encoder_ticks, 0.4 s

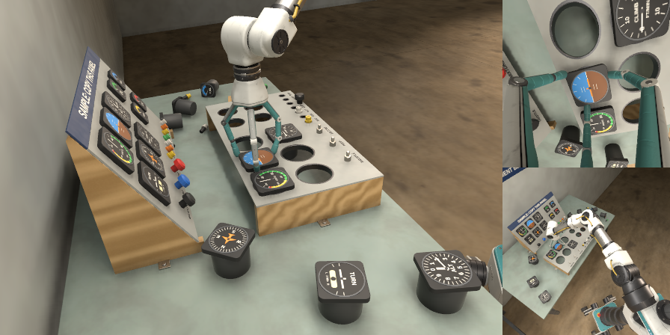R joints 33 93 -73 73 107 -53 -106, 259 -796 897, 1 1 -100, 17 99 1, 88, tips 0 -49 198, 43 28 199, -43 27 199. Torso joints 509. Base. Camera 1049 -498 1392, -79 -31 -53, -32 94 -8
2422,3107,1221,2882,3269,1449,845,88,0,-49,198,43,28,199,-43,27,199,509,0,0,2048

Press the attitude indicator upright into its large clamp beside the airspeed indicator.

2422,3126,1225,2910,3266,1443,858,74,0,-4,188,-12,-7,180,12,-7,180,509,0,-1,2048
